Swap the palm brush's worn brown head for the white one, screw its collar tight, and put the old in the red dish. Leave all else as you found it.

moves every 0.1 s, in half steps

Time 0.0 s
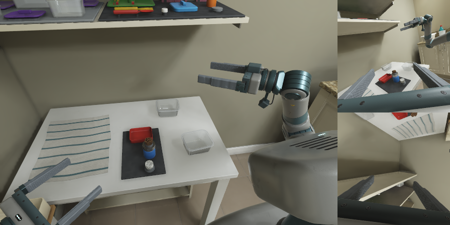C539 R533575403411507545454491412128e637638393 L441620332557507582581511443128e427695262

R501498497 L501498497
R501496497 L501494497
R501486497e500490500 L502486499e501490502
R501474497e500480500 L502474499e501476502
R504460499e501464497 L502462499e503462501
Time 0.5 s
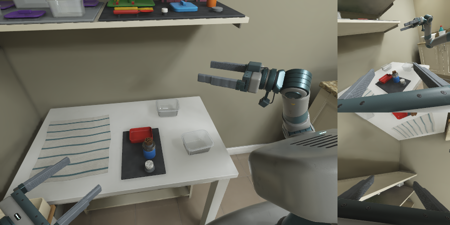C539 R533573403411507545454491412128e637637393 L441619332557507582581511443128e427694262

R503448497e500454500 L503450497e500452500
R503438497e499442503 L503438497e493442503
R501432497e497436503 L501432497e488438502
R502436499e497440503 L501434497e491440504
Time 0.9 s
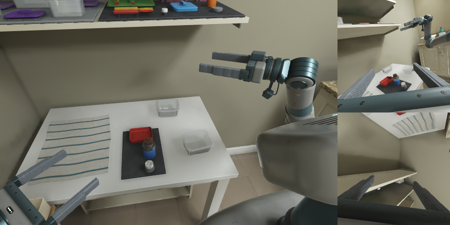C539 R533564403411507545454491412128e637628393 L441610332557507582581511443128e426685262

R502440499e498444501 L502440499e496442501
R502442499e500448500 L502442499e501444502
R503442497e499446498 L502442499e503444501
R503442497e501446497 L501442497e503444501
